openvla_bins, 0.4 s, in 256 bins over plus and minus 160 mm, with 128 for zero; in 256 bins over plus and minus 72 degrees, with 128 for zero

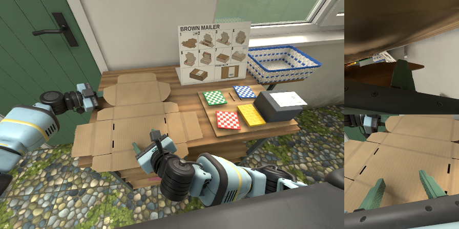R -96 87 481, -52 -30 80, 77 -56 30, 70. L -288 -101 633, 75 -28 60, -43 -90 12, 0. Base. Head -10 50. Camera 472, 0 -64 -77

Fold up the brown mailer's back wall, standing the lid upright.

123 139 148 123 125 140 162 128 128 128 128 128 128 1 128 128 128 128 128
